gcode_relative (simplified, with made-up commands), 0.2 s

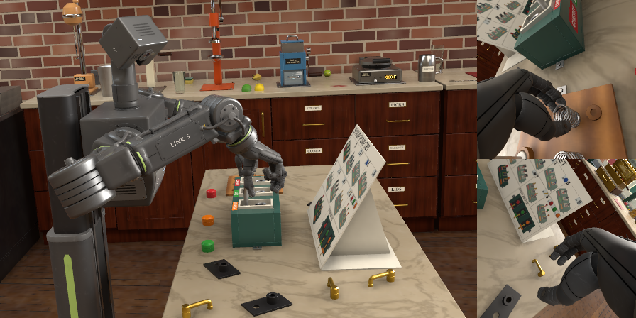R 391 -331 1053, 0 0 -100, 85 52 0, 41, tips 13 12 105, 20 66 106, 5 66 105, -8 34 55, -18 32 50. L 328 465 845, 0 0 -100, -50 87 0, 19, tips 12 -23 105, 21 -55 106, 5 -55 105, -8 -33 51, -18 -33 46. Base. Camera 393 -1601 1448, -4 97 -25, 100 3 -5

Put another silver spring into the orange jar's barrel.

T1 G91 G1 X0.0 Y0.0 Z0.0 A0.0 B0.0 C0.0 S41.9
T2 G91 G1 X0.0 Y0.0 Z0.0 A0.0 B0.0 C0.0 S4.2
T2 M100 (ring) 0.0 0.1 -1.1
T2 M100 (little) -0.3 -0.1 -1.3
